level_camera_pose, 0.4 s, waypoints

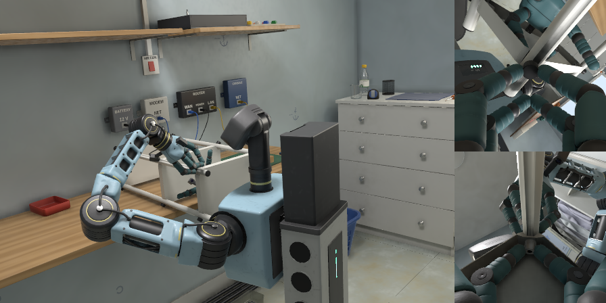R -125 390 1349, -20 -72 -67, -58 64 -51, 112, tips 18 -92 115, 19 92 115, -19 11 130, -19 -13 131. L -123 347 1306, 60 67 44, 5 -58 82, 12, tips 18 14 131, 19 -14 131, -19 -6 128, -19 6 128. Base. Camera 1346, -2 23 97, 100 8 0
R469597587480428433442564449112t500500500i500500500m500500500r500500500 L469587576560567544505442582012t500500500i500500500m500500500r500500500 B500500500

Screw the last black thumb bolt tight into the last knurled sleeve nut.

R469598587480429433442564450112m500488495r500516493 L469587576560568543517437576000t500471483i500543468m500534473r500466473 B500501500
